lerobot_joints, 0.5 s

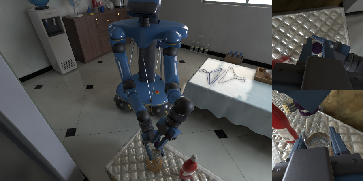R joints -31 55 43 -2 -24 1, 810 223 107, 83 49 -27, 51 -86 1, 55. L joints 8 69 55 27 -99 -41, 802 214 204, 42 -40 -82, -69 -72 0, 27. Torso joints 30. Camera 1153 214 811, -75 -20 -64, -24 97 -2
{"right_j1.pos": -31.2, "right_j2.pos": 54.8, "right_j3.pos": 43.3, "right_j4.pos": -1.6, "right_j5.pos": -23.9, "right_j6.pos": 1.1, "right_grip.pos": 58, "left_j1.pos": 7.9, "left_j2.pos": 68.7, "left_j3.pos": 55.1, "left_j4.pos": 27.2, "left_j5.pos": -99.1, "left_j6.pos": -41.4, "left_grip.pos": 29, "t1.pos": 30.5}

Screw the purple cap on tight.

{"right_j1.pos": -31.1, "right_j2.pos": 54.6, "right_j3.pos": 43.5, "right_j4.pos": -1.5, "right_j5.pos": -23.9, "right_j6.pos": 1.3, "right_grip.pos": 54, "left_j1.pos": 9.4, "left_j2.pos": 76.6, "left_j3.pos": 37.8, "left_j4.pos": 32.6, "left_j5.pos": -98.8, "left_j6.pos": -59.1, "left_grip.pos": 23, "t1.pos": 30.2}
